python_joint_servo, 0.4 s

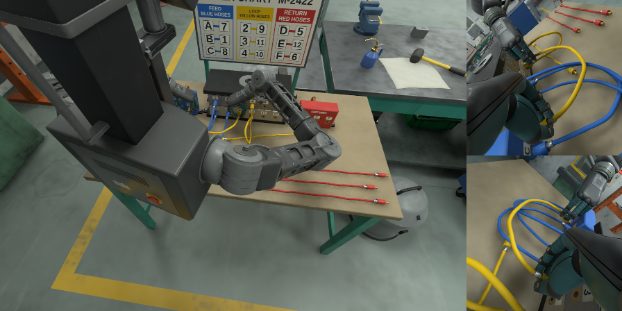R joints 59 41 -62 105 93 -77 -51, 461 -77 916, 7 -3 -100, -27 96 -4, 11, tips 15 30 125, 23 55 125, 7 58 126, -10 43 55. L joints 58 68 -68 131 81 -53 -14, 403 144 917, 7 -1 -100, -32 95 -3, 10, tips 14 -30 124, 24 -54 126, 6 -57 125, -10 -43 56. Torso joints 305. Base. Camera -238 -344 1652, 53 22 -82, 38 -93 0
right.servo_j([1.032, 0.714, -1.081, 1.830, 1.631, -1.340, -0.894])
right.gripper.move(0.011)
right.move_thumb(0.015, 0.030, 0.125)
right.move_index(0.023, 0.055, 0.125)
right.move_middle(0.007, 0.058, 0.126)
right.move_ring(-0.010, 0.043, 0.055)
left.servo_j([1.009, 1.190, -1.189, 2.285, 1.410, -0.921, -0.238])
left.gripper.move(0.010)
left.move_thumb(0.014, -0.030, 0.124)
left.move_index(0.024, -0.054, 0.126)
left.move_middle(0.006, -0.057, 0.125)
left.move_ring(-0.010, -0.043, 0.056)
torso.move(0.305)
base.move(0.000, 0.000, 0.000)

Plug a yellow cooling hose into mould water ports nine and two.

right.servo_j([0.979, 0.708, -1.104, 1.806, 1.578, -1.283, -0.953])
right.gripper.move(0.000)
right.move_thumb(0.015, 0.047, 0.120)
right.move_index(0.023, 0.049, 0.123)
right.move_middle(0.005, 0.049, 0.122)
left.servo_j([1.010, 1.188, -1.189, 2.284, 1.409, -0.922, -0.237])
left.gripper.move(0.000)
left.move_thumb(0.016, -0.040, 0.122)
left.move_index(0.022, -0.047, 0.124)
left.move_middle(0.006, -0.054, 0.124)
left.move_ring(-0.010, -0.043, 0.055)
